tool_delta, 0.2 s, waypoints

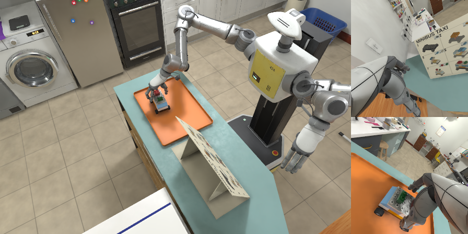R -149 996 924, 0 100 0, -92 0 -40, 87, tips 10 0 134, 25 103 137, 6 103 135, -11 43 72. L 409 798 411, 0 100 0, 60 0 80, 104, tips 9 10 133, 25 -112 135, 6 -113 135, -11 -113 131. Base. Camera 1089, -4 79 61, 100 5 0

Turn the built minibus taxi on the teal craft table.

R500500523500500500494t501505500i500509498m500492500r500500500 L500500500 B500500500
